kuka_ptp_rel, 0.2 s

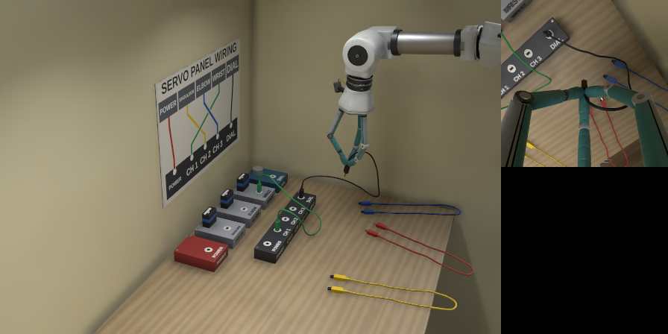R joints 17 123 -18 81 -59 79 -27, 478 -627 927, 3 -7 -100, -98 -17 -2, 1, tips 0 -7 200, 7 3 199, -5 3 198. Torso joints 170. Base. Camera 435 725 1587, 19 -87 -46, -98 -22 1

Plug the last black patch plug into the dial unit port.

PTP_REL {A1 0.03, A2 -0.04, A3 0.01, A4 -0.08, A5 -0.05, A6 0.08, A7 -0.05}
GRIP(0.8)
